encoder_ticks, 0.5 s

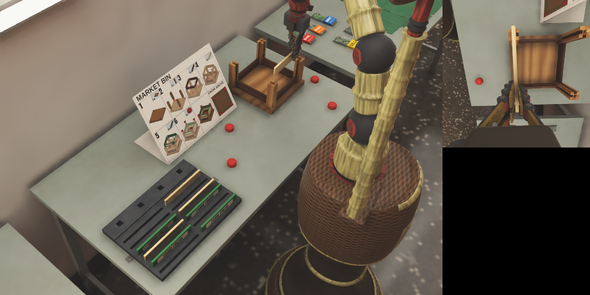R joints 44 18 28 84 -2 48 -124, 464 -432 1046, 0 -3 -100, 99 -15 0, 7. Torso joints 290. Base. Camera -118 1140 2306, 34 -57 -75, -86 -50 0
2550,2249,2366,3009,2024,2598,635,7,290,0,0,2048

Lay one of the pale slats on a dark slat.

2552,2260,2375,3008,2021,2577,636,0,290,0,0,2048
